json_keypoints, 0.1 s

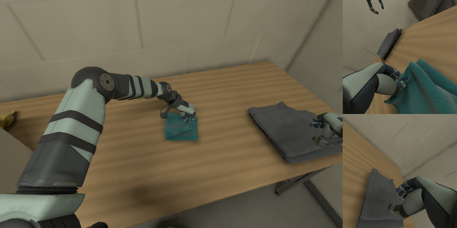R 545 -323 219, 25 -1 -97, 97 1 25, 33, tips 12 16 104, 17 62 105, 3 62 105, -11 63 102. L 599 91 57, 3 -5 -100, -29 96 -6, 0, tips 15 -38 102, 19 -52 106, 3 -47 105, -11 -42 102. Base. Head 17 49. Camera 130 22 639, 63 20 -75, 30 -96 0
{"right": {"points": [514.7, -321.7, 334.7, 519.2, -322.9, 211.9, 570.7, -322.6, 225.3], "thumb": [12.2, 16.5, 104.3], "index": [17.4, 62.4, 105.2], "middle": [3.3, 62.2, 105.3], "ring": [-10.6, 62.7, 102.2]}, "left": {"points": [596.2, 97.5, 177.0, 596.6, 100.5, 56.7, 602.3, 81.4, 57.8], "thumb": [14.9, -38.4, 102.4], "index": [19.0, -51.5, 106.1], "middle": [2.7, -46.6, 104.7], "ring": [-10.7, -42.3, 101.9]}, "base": [0.0, 0.0, 0.000], "head": [0.300, 0.849]}

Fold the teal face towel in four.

{"right": {"points": [514.7, -321.7, 334.7, 519.2, -323.0, 211.8, 570.7, -322.6, 225.3], "thumb": [12.3, 16.2, 104.3], "index": [17.4, 62.5, 105.2], "middle": [3.3, 62.6, 105.3], "ring": [-10.6, 62.8, 102.2]}, "left": {"points": [595.9, 95.4, 175.3, 595.8, 99.6, 54.9, 601.6, 80.5, 55.9], "thumb": [18.1, -67.4, 83.6], "index": [15.9, -26.3, 94.0], "middle": [4.1, -37.4, 100.2], "ring": [-10.6, -42.6, 101.8]}, "base": [0.1, 0.0, 0.000]}
